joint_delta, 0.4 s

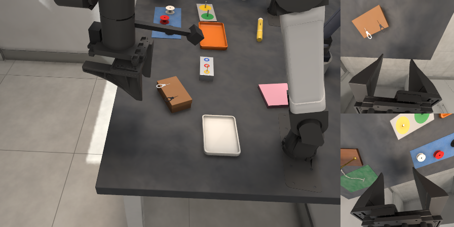R joints 0 23 77 79 90 4, 398 -293 121, 3 1 -100, 5 100 1, 75. L joints 1 23 79 77 91 1, 397 293 113, 3 2 -100, 0 100 2, 69. Camera 285 718 501, 9 -67 -73, -98 -17 4

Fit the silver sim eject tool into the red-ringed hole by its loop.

L517505499498500586463
